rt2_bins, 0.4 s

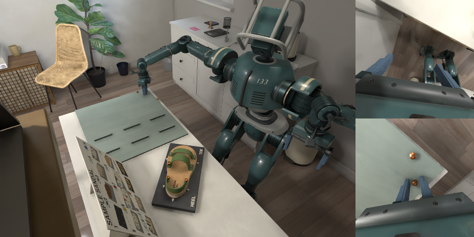R 245 -694 23, 1 -1 -100, -77 -64 0, 26. L 258 343 252, 0 0 -100, 0 -100 0, 110. Base. Camera 939 472 876, -50 -59 -63, -75 66 -2

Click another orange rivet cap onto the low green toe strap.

0 128 128 128 128 128 128 239 128 128 128 128 128 128 0 128 128 128
